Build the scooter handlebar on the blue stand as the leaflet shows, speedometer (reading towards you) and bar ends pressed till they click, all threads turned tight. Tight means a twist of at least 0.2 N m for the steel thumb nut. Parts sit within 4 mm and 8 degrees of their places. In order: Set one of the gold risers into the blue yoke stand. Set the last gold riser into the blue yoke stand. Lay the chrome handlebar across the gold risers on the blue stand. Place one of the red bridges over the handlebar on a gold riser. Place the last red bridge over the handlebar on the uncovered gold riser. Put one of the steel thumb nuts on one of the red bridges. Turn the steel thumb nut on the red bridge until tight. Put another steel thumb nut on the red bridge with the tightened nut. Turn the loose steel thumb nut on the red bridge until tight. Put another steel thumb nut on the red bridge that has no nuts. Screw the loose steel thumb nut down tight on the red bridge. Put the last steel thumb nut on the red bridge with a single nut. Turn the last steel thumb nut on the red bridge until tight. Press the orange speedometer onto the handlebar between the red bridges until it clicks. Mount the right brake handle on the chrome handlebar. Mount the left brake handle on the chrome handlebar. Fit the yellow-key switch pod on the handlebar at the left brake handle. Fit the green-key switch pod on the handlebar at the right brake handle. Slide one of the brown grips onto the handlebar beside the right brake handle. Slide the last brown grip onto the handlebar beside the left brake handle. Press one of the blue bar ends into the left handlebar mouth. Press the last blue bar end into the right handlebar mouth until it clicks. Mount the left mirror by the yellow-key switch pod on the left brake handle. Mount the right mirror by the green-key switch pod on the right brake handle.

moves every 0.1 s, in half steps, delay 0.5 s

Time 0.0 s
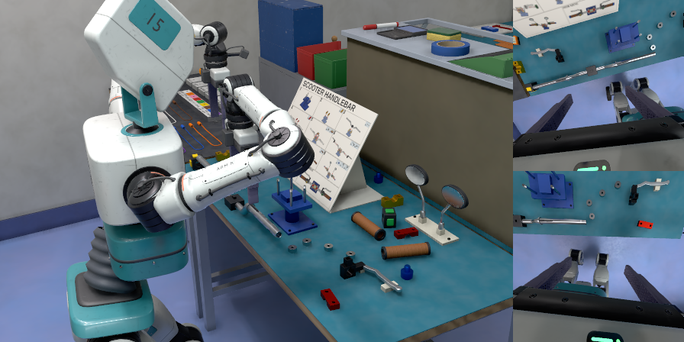C525 R489673596500600500532500405128e515618526 L469659682500600500532500405128e399600708

hold
R500494500 L500494500
R500480500e500482500 L500480500e500482500
R500466500e500464500 L500464500e500464500
R500456500e500456500 L500454500e500456500
R500452500e498456501 L500452500e499456498
R500454500e498458501 L500456500e499458498
R500462500e500462500 L500464500e500462500
R500476500e502468499 L500476500e501466504
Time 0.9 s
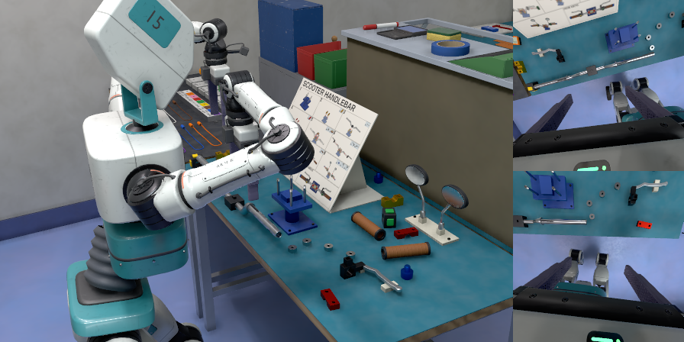C525 R489669596500600500532500405128e515614526 L469654683500600500532500405128e399596708

hold
hold
R500500500
hold
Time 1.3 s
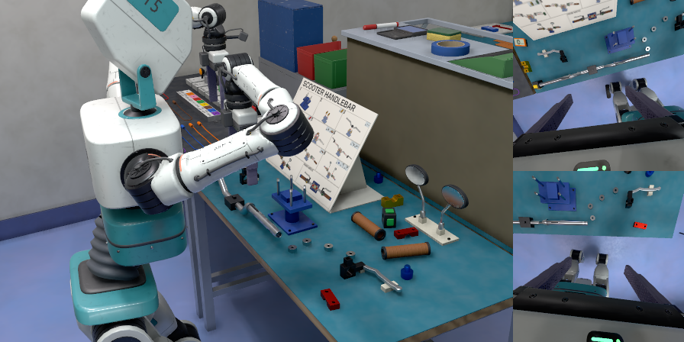C525 R489659596500600500532500405128e515605526 L469644683500600500532500405128e399586707

hold
hold
hold
L497498505499498498500
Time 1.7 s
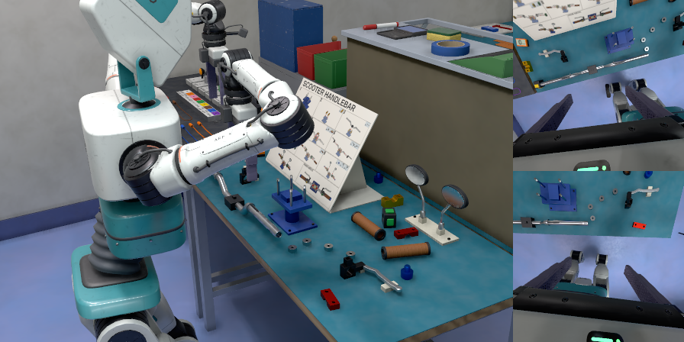C525 R489658596500600500532500405128e515603526 L469644683500600500532500405128e399584708

L495496510499496498500
L492496515497494497500e484504501
L493494517497492497500e477506501
L490494520496490495500e474510504
L487494523496490495500e470514506
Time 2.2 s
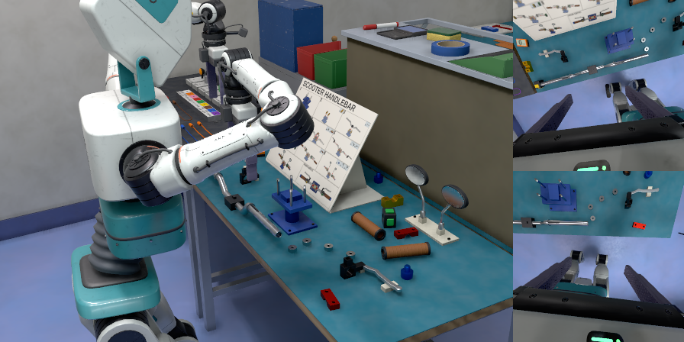C525 R489658596500600500532500405128e515603526 L469643683501600500533500406128e398585708

L485496526494490494500e466518507
L485496526494488494500e465522507
L483496527494486494500e465526507
L482500527491486492500e463530508
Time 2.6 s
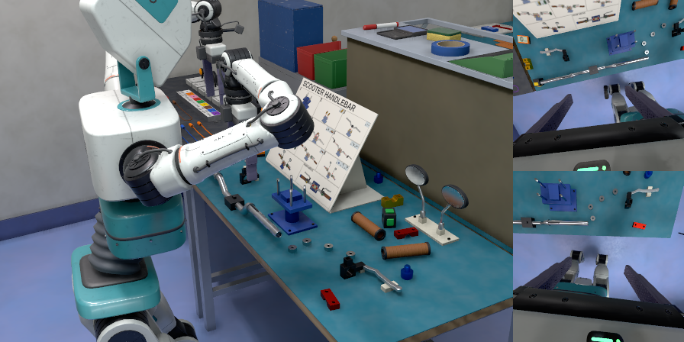C525 R489658596500600500532500405128e515603526 L468642686503600498538497407128e395586709

L481502525489488491500e461534509
L482504523487490492500e465540509
L485508520487490492500e472544511
L487512517485492492500e475548513
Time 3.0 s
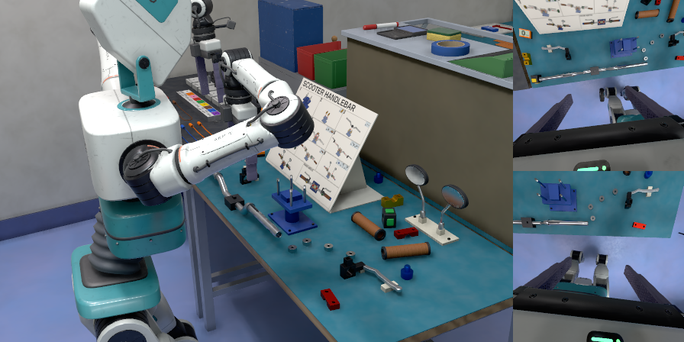C525 R489658596500600500532500405128e515603526 L464641692509599493547489412128e386592711

L489514512485494492500e479550513
L494516506483496493500e486552515
L500518500483498493500
L504518494483500493500e501556516
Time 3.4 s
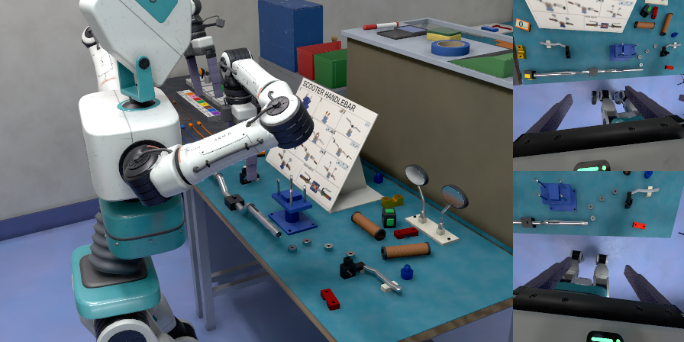C525 R489658596500600500532500405128e515603526 L460642698517597484553477418128e378601713

L507518489484504495500e508554516
L514518485485508494500e516554518
L518516479485510494500e528554520
L523514473488512496500e534548520
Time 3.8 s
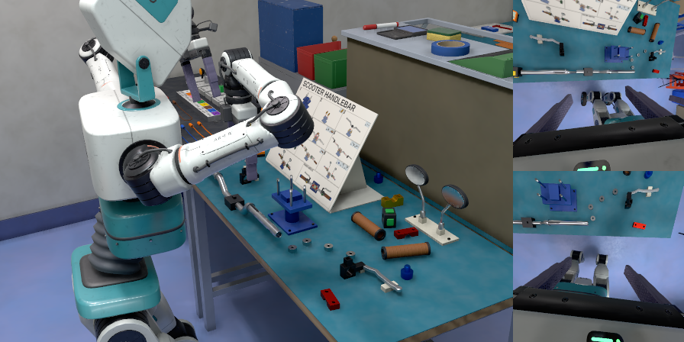C525 R489658596500600500532500405128e515603526 L459645699523593473554464423128e374610716

L525512468491516497500e542538518
L526510464493518498500e548534518
Re500500500 L527506461496518499500e553524514
L529502461497520499500e555514513
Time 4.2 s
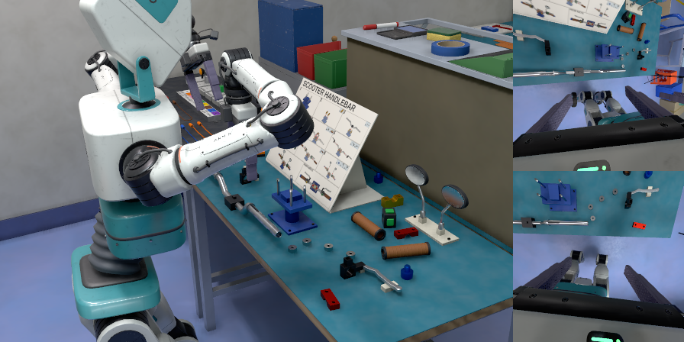C525 R489658596500600500532500405128e515603526 L462649696526587459547451427128e377626721

Re500500500 L530498456502522499500e561502512
L526498458506520500500e559496506
Re500502500 L522494463509520501500e556486505
L518494467511520501500e553478501
